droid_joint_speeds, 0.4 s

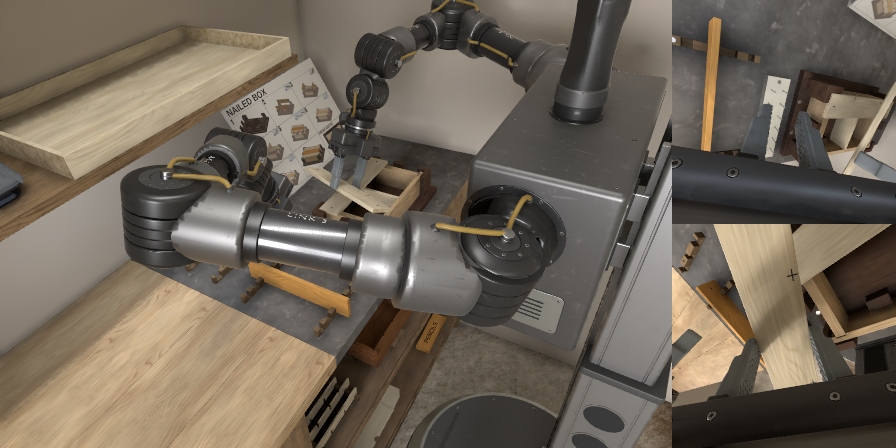R joints 100 29 -95 113 -62 6 18, 502 -75 981, 8 41 -91, -35 -84 -41, 52. L joints 105 30 -109 105 -46 6 -8, 560 90 967, 17 -47 -87, 3 -88 48, 26. Torso joints 705. Base. Camera -36 672 1589, 48 -62 -62, -83 -56 -9

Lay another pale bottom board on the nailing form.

[0.06, 0.00, -0.04, 0.15, -0.25, -0.09, 0.75, 0.61, 0.05, -0.34, -0.25, -0.14, -0.40, -0.10, 0.03, 0.76, 0.000, 0.000, 0.000, 0.000]
